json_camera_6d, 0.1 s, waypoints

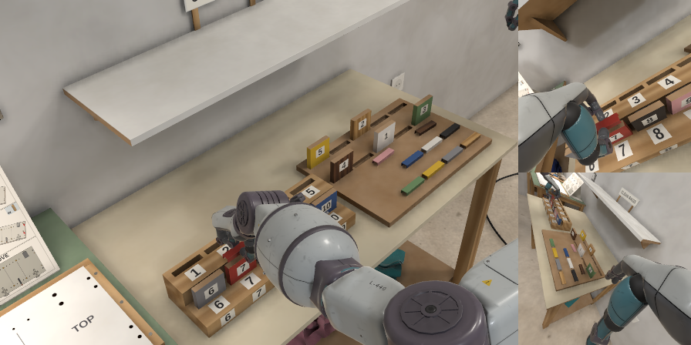R 787 -419 1573, 6 76 64, -99 -4 14, 119, tips 21 -14 152, 30 130 154, 6 130 155. L -48 179 1262, 5 75 66, 71 44 -55, 5, tips 24 -39 133, 27 -74 135, 8 -55 79. Base. Camera 1824, -7 -76 -64
{"right": {"position": [0.787, -0.419, 1.573], "rotation": [-0.133, 0.645, -0.753, -0.989, -0.039, 0.141], "gripper": 0.119, "thumb": [0.021, -0.014, 0.152], "index": [0.030, 0.130, 0.154], "middle": [0.006, 0.130, 0.155]}, "left": {"position": [-0.048, 0.179, 1.262], "rotation": [0.704, -0.495, 0.509, 0.708, 0.439, -0.553], "gripper": 0.005, "thumb": [0.024, -0.039, 0.133], "index": [0.027, -0.074, 0.135], "middle": [0.008, -0.055, 0.079]}, "base": [0.000, 0.000, 0.000]}

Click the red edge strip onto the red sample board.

{"right": {"position": [0.788, -0.419, 1.573], "rotation": [-0.143, 0.644, -0.751, -0.988, -0.043, 0.150], "gripper": 0.119, "thumb": [0.021, -0.014, 0.152], "index": [0.030, 0.130, 0.154], "middle": [0.006, 0.130, 0.155]}, "left": {"position": [-0.048, 0.188, 1.270], "rotation": [0.703, -0.494, 0.512, 0.710, 0.439, -0.551], "gripper": 0.000, "thumb": [0.025, -0.043, 0.131], "index": [0.028, -0.071, 0.133], "middle": [0.008, -0.054, 0.080]}, "base": [0.000, 0.000, 0.001]}
